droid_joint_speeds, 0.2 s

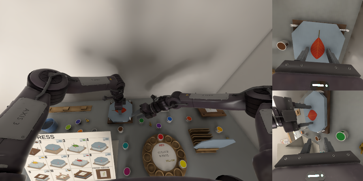R joints 80 44 -117 96 -17 20 -35, 468 -25 102, 1 77 -64, -1 -64 -77, 44. L joints 89 8 -126 64 -56 14 -121, 559 85 52, 0 1 -100, 100 -2 0, 63. Torso joints 801. Base. Camera 137 -6 711, 67 -4 -74, -6 -100 0

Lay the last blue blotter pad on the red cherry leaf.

[0.20, 0.09, 0.06, 0.16, -0.37, -0.16, 0.44, 0.60, 0.11, 0.05, 0.04, 0.12, -0.07, 0.01, 0.03, 0.42, 0.001, 0.000, 0.000, 0.00]
